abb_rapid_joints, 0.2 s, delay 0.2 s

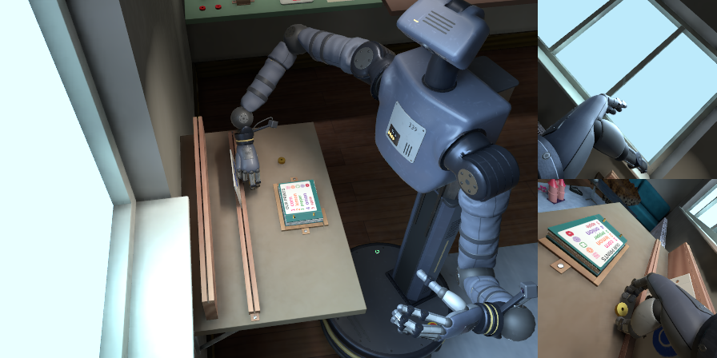R joints 41 74 -77 92 120 -41 -87, 419 -358 27, 2 -1 -100, 25 97 0, 35, tips 15 22 125, 24 72 126, 6 72 126, -10 40 66, -21 39 60. L joints -3 13 62 128 104 -70 37, 391 380 443, 48 -87 13, -83 -50 -26, 96, tips 15 12 123, 21 -106 124, 4 -106 125, -13 -107 122, -28 -104 102. Torso joints 783. Camera 826 687 1313, -27 -60 -75, -90 43 -2
T_ROB_R: MoveAbsJ [40.7,74.2,-77.2,92.4,120.3,-40.6,-87.0], vmax, fine, tool0;
T_ROB_R: g_MoveTo 35.1;
T_ROB_R: Set_thumb [14.9,21.9,124.5];
T_ROB_R: Set_index [24.0,71.8,125.7];
T_ROB_R: Set_middle [6.4,72.3,125.6];
T_ROB_R: Set_ring [-9.7,40.2,65.6];
T_ROB_R: Set_little [-21.5,38.8,59.8];
T_ROB_L: MoveAbsJ [-2.7,12.6,61.6,127.7,104.0,-69.8,36.6], vmax, fine, tool0;
T_ROB_L: g_MoveTo 96.0;
T_ROB_L: Set_thumb [15.0,12.0,123.1];
T_ROB_L: Set_index [21.1,-105.6,124.2];
T_ROB_L: Set_middle [3.9,-106.2,125.3];
T_ROB_L: Set_ring [-12.6,-106.9,121.5];
T_ROB_L: Set_little [-28.2,-104.4,102.2];
Set_torso [783.1];

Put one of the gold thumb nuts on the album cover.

T_ROB_R: MoveAbsJ [39.6,72.6,-77.0,90.4,120.4,-40.1,-88.9], vmax, fine, tool0;
T_ROB_R: g_MoveTo 5.0;
T_ROB_R: Set_thumb [15.5,37.8,122.0];
T_ROB_R: Set_index [23.4,60.0,124.3];
T_ROB_R: Set_middle [6.5,61.7,124.2];
T_ROB_R: Set_ring [-9.7,40.2,63.6];
T_ROB_R: Set_little [-21.4,39.8,57.8];
T_ROB_L: MoveAbsJ [-2.6,12.6,61.5,127.7,103.9,-69.8,36.6], vmax, fine, tool0;
